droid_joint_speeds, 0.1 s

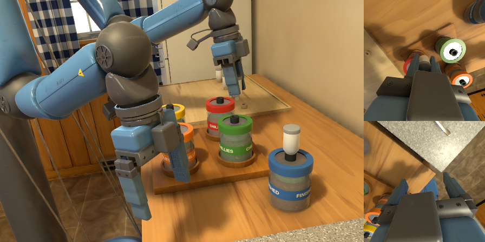R joints 36 -2 116 0 -106 0, 371 -431 125, 11 -8 -99, -60 -80 0, 94. L joints -33 31 78 -1 -99 1, 559 -93 172, 15 -8 -98, -53 -85 -1, 28. Torso joints 829. Base. Camera 416 -826 410, -1 92 -39, 99 -4 -10

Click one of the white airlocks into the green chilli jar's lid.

[0.00, 0.00, 0.00, 0.00, 0.00, 0.00, 0.00, -0.33, 0.23, -0.34, 0.03, 0.11, -0.01, 0.80, 0.000, 0.000, 0.000, 0.00]
